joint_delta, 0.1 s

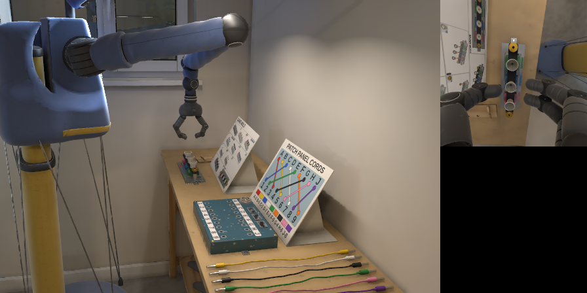R joints 105 33 -115 131 -70 -1 19, 555 -119 1056, 0 0 -100, -97 24 0, 39, tips 0 -32 158, 15 30 160, -15 30 160. Torso joints 847. Base. Camera -225 -1920 1566, 45 85 -27, 89 -46 2

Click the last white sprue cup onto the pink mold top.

R503504496503500500498499t500500500i500500500m500500500 T499 B500500500
